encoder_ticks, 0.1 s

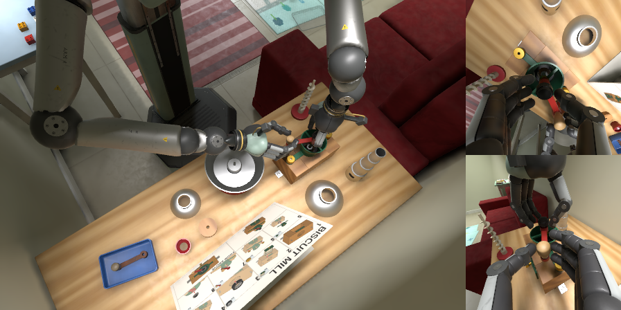R joints 55 49 -93 101 5 1 151, 599 -35 191, 52 79 -31, 84 -55 0, 22, tips 0 -21 145, 23 19 146, 0 19 147, -23 19 146. L joints 96 0 -118 53 -70 22 -96, 649 41 194, 0 0 -100, 48 -88 0, 36, tips 0 27 145, 23 -23 146, 0 -27 146, -23 -21 145. Torso joints 802. Base. Camera 741 -427 977, -26 28 -92, 70 72 2
2679,2611,993,3195,2107,2064,3767,22,0,-21,145,23,19,146,0,19,147,-23,19,146,3141,2046,701,2650,1252,2294,960,36,0,27,145,23,-23,146,0,-27,146,-23,-21,145,802,0,0,2048

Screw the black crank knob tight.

2682,2614,994,3200,2104,2061,3769,21,0,-20,145,23,19,146,0,19,147,-23,20,146,3119,2041,757,2607,1202,2257,1242,35,0,27,145,23,-25,146,0,-25,146,-23,-24,146,799,0,0,2048
